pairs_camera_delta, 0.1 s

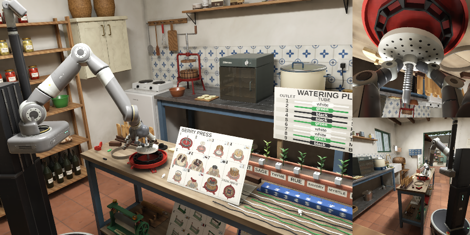R -181 159 1780, 22 65 73, -97 7 23, 23, tips 0 -28 177, 30 127 155, 0 19 176, -30 127 155. Base. Camera 799, -8 -95 -30

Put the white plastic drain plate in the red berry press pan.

position x=+2 y=+32 z=+10 rotation rx=+0.0 ry=+0.2 rz=-0.2 grip=-14 thumb thumb_x=+0 thumb_y=+7 thumb_z=-2 index index_x=+0 index_y=+0 index_z=+0 middle middle_x=+0 middle_y=-12 middle_z=-5 ring ring_x=+0 ring_y=+0 ring_z=+0 | base forward=+0 left=+0 turn_left=+0.0
